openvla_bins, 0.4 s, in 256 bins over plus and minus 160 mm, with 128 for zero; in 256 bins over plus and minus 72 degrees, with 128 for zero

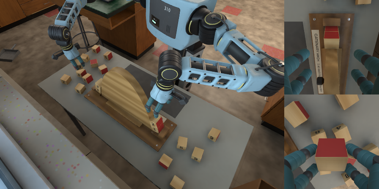R -363 -177 926, 2 43 90, -60 -71 36, 40, tips 18 -28 131, 19 28 131, -19 28 131, -19 -28 131. L 66 43 647, -6 57 82, -62 62 -47, 68, tips 18 42 131, 19 -42 131, -19 -42 131, -19 41 131. Base. Camera 1520, -1 -61 -79

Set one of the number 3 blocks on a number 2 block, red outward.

171 146 91 121 155 174 57 128 128 128 128 128 128 128 128 128 128 128 128 128 116 112 128 128 128 155 128 128 128 128 128 128 128 128 128 128 128 128 128 128 128
